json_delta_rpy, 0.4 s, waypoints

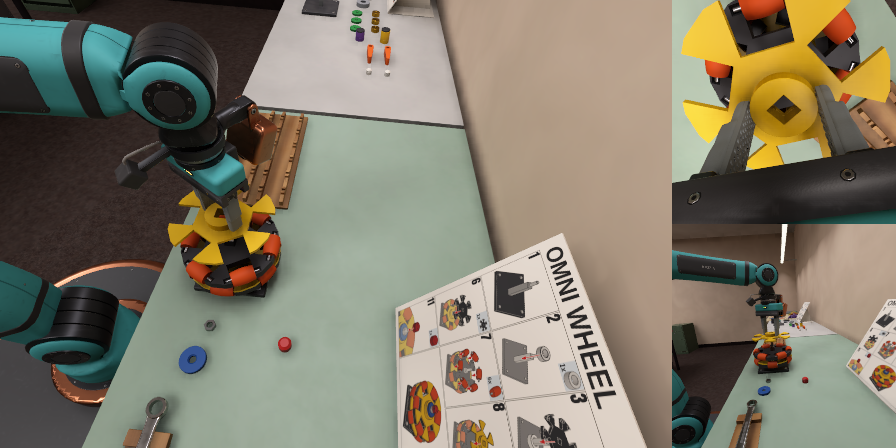R 425 73 158, 0 0 -100, -80 60 0, 51. Camera 590 -260 581, 3 60 -80, 100 2 5

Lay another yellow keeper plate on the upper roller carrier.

{"arm": {"position": {"x": 0.0, "y": -2.0, "z": -37.8}, "rotation": {"roll": 0.0, "pitch": 0.1, "yaw": 0.4}, "grip": 0.37}}
